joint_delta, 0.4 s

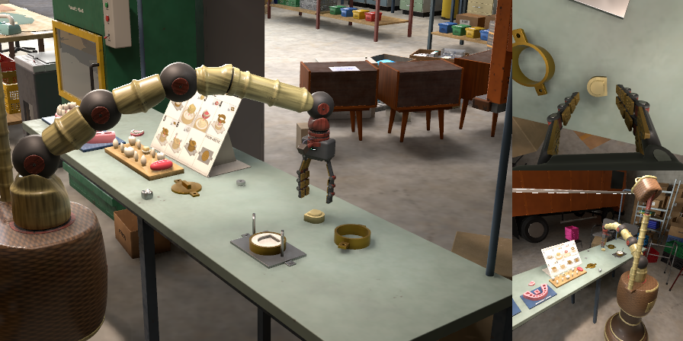R joints 17 55 6 46 0 73 -43, 805 -242 946, -1 0 -100, -44 90 0, 78. Torso joints 183. Base. Camera -320 -1983 1786, 44 83 -35, 88 -47 0

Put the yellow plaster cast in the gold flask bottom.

R500499498497501508499500 T469
